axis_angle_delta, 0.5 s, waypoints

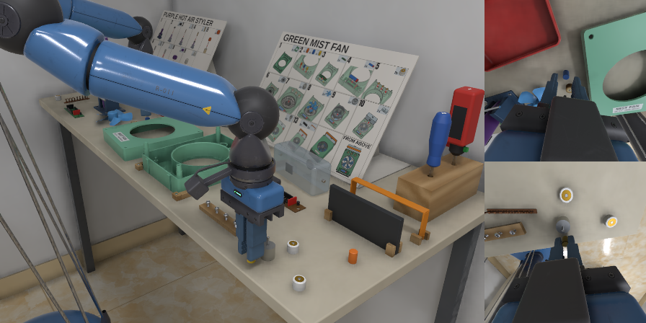R 314 -413 33, 0 0 -100, -2 -100 0, 12. L 493 283 47, 0 0 -100, -52 -86 0, 30. Base. Camera -55 -854 451, 57 71 -42, 78 -62 0

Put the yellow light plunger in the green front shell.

right position: 0.8 2.8 4.7; rotation: 0.00 0.01 1.00 12.9; gripper: 0.7
left position: 0.0 0.0 0.0
base: 0.0 0.0 0.0
